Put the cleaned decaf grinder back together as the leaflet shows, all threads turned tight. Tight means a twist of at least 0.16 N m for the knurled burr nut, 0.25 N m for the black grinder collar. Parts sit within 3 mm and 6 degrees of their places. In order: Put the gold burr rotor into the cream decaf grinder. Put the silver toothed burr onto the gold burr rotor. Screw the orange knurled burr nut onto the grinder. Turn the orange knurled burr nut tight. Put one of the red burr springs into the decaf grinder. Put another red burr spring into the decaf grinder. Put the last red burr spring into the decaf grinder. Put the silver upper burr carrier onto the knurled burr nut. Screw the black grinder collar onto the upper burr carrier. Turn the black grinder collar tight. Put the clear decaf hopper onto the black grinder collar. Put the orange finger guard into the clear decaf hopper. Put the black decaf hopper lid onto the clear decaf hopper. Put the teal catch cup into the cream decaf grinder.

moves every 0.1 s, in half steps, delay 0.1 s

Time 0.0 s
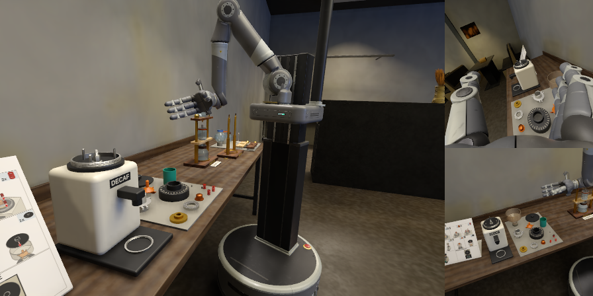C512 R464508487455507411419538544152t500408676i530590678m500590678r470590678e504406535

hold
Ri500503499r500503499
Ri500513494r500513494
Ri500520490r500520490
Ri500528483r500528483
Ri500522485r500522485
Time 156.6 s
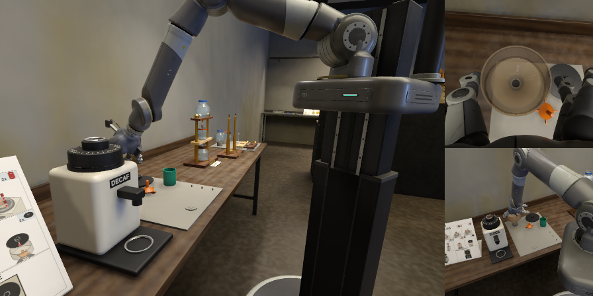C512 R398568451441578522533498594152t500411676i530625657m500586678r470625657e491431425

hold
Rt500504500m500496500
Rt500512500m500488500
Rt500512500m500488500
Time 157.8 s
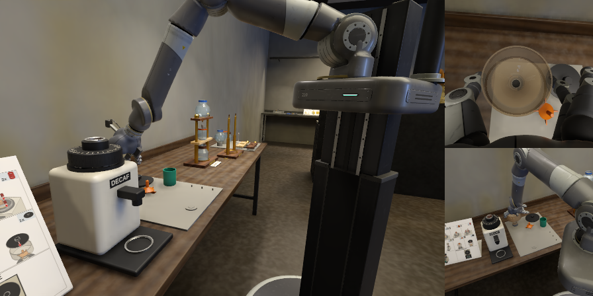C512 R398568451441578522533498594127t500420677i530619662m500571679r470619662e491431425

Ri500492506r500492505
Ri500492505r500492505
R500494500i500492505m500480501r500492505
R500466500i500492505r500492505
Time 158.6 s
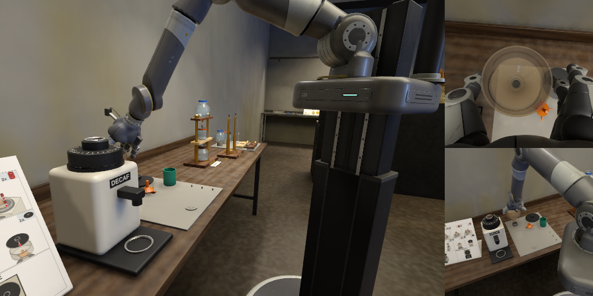C512 R398555451440577521531498595127t500421676i530600674m500571679r470600674e495420424

R515398463498488498500m500480501r500497501
R518402451500488500500
R523406446500488500500
R525410438500488498500
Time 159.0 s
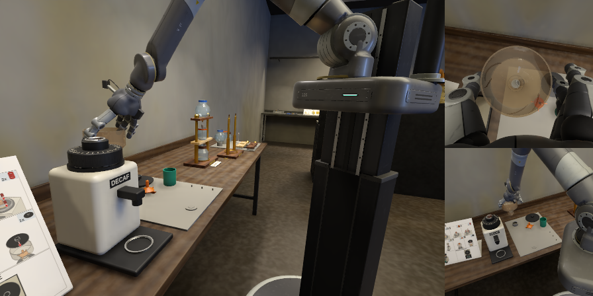C512 R401532443439577516522498597127t500420676i530598675m500570679r470595676e506403421

R527412436500490498500
R528418430500490500500
R528422428500488500500
R530426426500488498500
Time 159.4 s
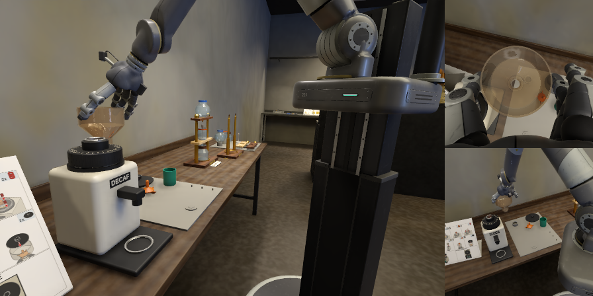C512 R407513428438577510514498599127t500420676i530598675m500570679r470595676e519389412

R533428422500488498500
R533434416500488500500
R533440412500488500500
R536452411500488498500
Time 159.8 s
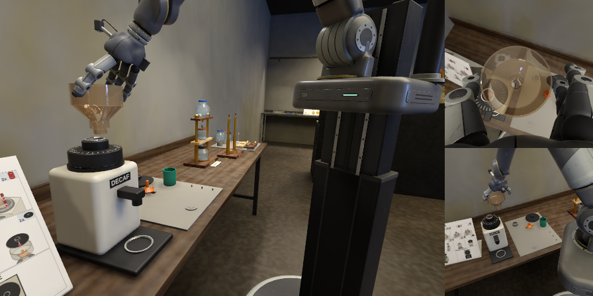C512 R414498411437578505505498600127t500420676i530598675m500570679r470595676e533380402

R536466411500490498500
R528498426
R518524451500498500500
R508524479
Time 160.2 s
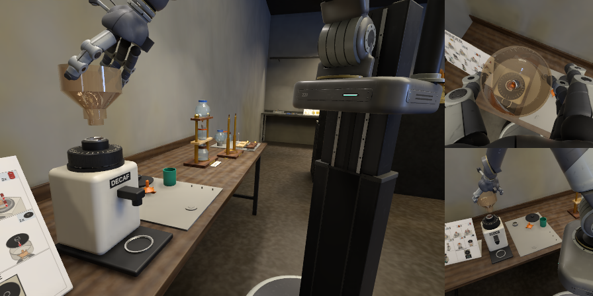C512 R421491393437578500498498600126t500420676i530598675m500570679r470595676e543377392

R500508496
hold
hold
hold
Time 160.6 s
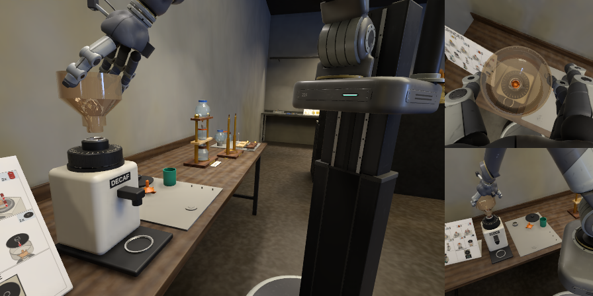C512 R422494390437578500497498600126t500420676i530598675m500570679r470595676e542378390

R500500500
hold
hold
R500508500
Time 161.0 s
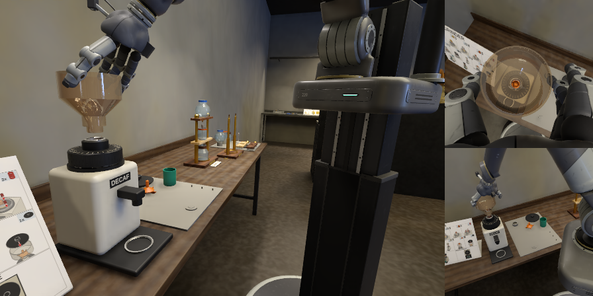C512 R422494390437578500497498600126t500420676i530598675m500570679r470595676e542378390

R500518500502500502500
R500526500
R500528498
R500526500
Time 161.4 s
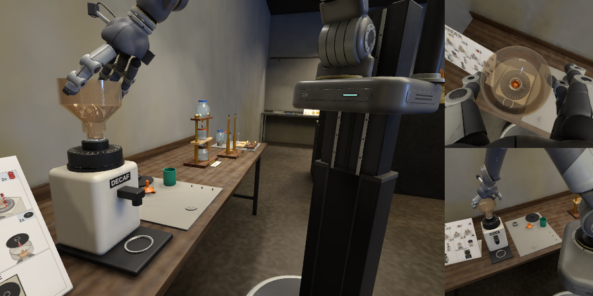C512 R422499389437577501497497600126t500420676i530598675m500570679r470595676e540379390

R500518500
R502508500
R502502498
hold
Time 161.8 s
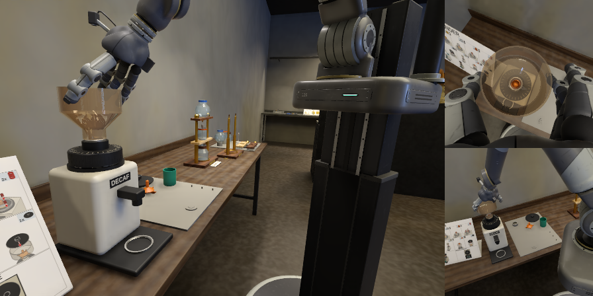C512 R422502389437577501497497600126t500420676i530598675m500570679r470595676e537380391

hold
R500500502t500506501m500490501
Rt500501500m500500501
Rt500498500m500502500
Rt500497500m500502500
Rt500496501m500503500
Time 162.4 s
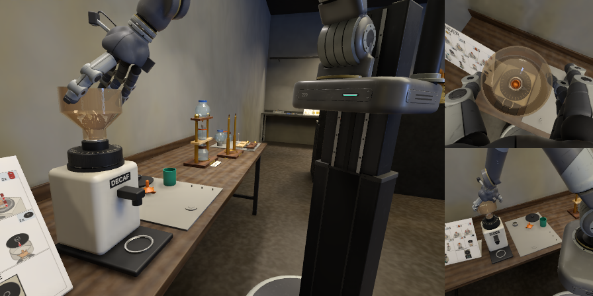C512 R422502389437577501497497600131t500418676i530598675m500572679r470595676e537380391

Rt500492501i500508496m500511500r500509496
Rt500493500i500515491m500512499r500517491
Rt500497499i500515490r500517490
Rt500502499i500513491r500516489
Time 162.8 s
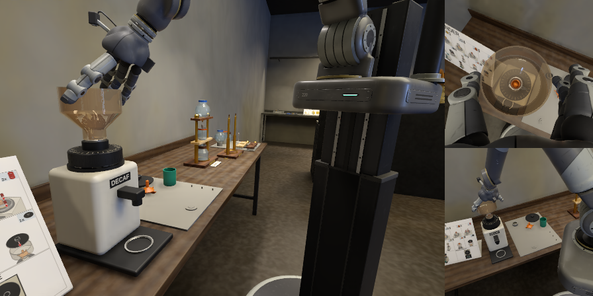C512 R422502389437577501497497600149t500411676i530608670m500583678r470606671e537380391

Ri500513490m500502500r500514489
R500486500i500510492r500511492
R500464500t500499500r500507495
R502444498i500503497r500503497
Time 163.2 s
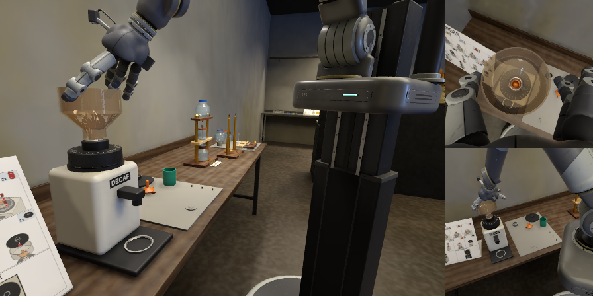C512 R422500390437577501497497600150t500413676i530622659m500586678r470623658e538380391

R502434500i500502498e541484493
R500448500r500501499e530488497
R498476500r500503497e512496497
Rr500503497e502500498
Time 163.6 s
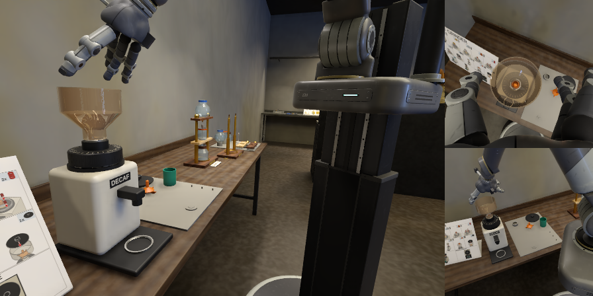C512 R422488389437577500497497600151t500412676i530624657m500586678r470621660e546377390

Rr500505496
Rr500503497
R500494518500500498500t500509500m500492500r500504496
R500482546501500492500t500512500m500488500
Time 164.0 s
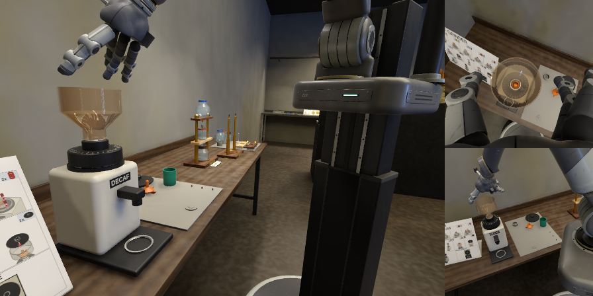C512 R422489390437578501497497600150t500412676i530624657m500585678r470621660e546377389

R502478574501498488500t500511500m500489500
R504484597501498486500t500508500m500489500
R503498607501498484500t500506500m500489500
R503510607502498482500t500505500m500489500
